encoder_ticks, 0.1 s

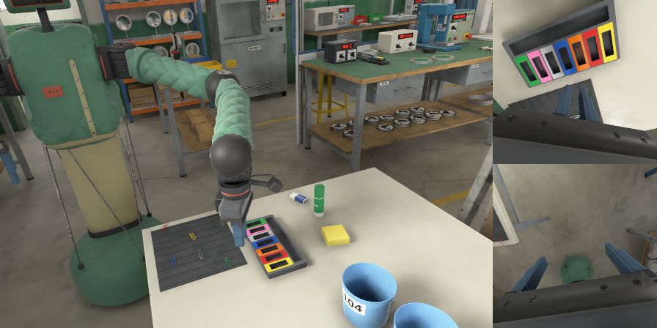R joints 95 39 -84 97 94 -98 58, 815 -157 228, 0 0 -100, 0 -100 0, 110. L joints 82 31 -81 55 81 -89 76, 1035 320 46, 1 0 -100, 79 -61 0, 17. Torso joints 582. Camera 1589 117 539, -82 34 -46, 42 90 -8
3128,2496,1088,3152,3122,933,2710,110,2983,2398,1126,2676,2973,1031,2917,17,582

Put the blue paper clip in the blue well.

3128,2495,1088,3152,3122,934,2710,110,2982,2400,1115,2749,2982,1027,2810,17,583
